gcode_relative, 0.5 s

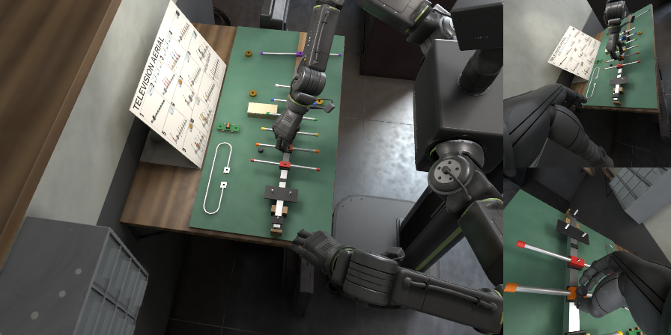R 446 15 74, 0 0 -100, 50 87 0, 16, tips 12 26 104, 20 55 105, 5 55 105, -8 36 48, -18 35 43. L 344 419 302, 0 0 -100, -70 72 0, 81, tips 13 10 103, 18 -89 104, 3 -90 105, -11 -90 102, -24 -88 86. Base. Camera 419 700 1122, 10 -49 -87, -99 -16 -2

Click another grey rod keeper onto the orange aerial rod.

T1 G91 G1 X4.0 Y5.8 Z15.7 A0.0 B0.0 C0.0 S20.3
T1 M100 (thumb) -0.2 -2.5 1.0
T1 M100 (middle) 0.0 2.4 1.1
T1 M100 (ring) 0.0 -0.1 5.1
T1 M100 (little) 0.5 -1.5 5.6
